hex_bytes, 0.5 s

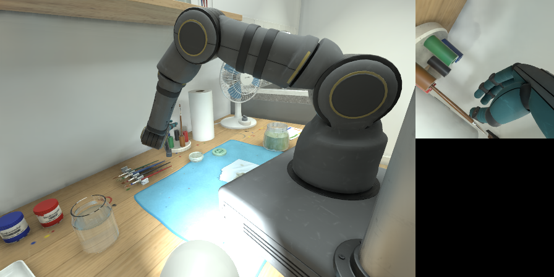R -156 233 734, 54 11 83, -84 -2 55, 13, tips 13 27 105, 20 52 105, 6 52 105. Base. Camera 1128, -2 39 92, 100 6 0

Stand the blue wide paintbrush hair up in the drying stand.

8897DE69A746BE1925D4F800800800800800800800800800800800800
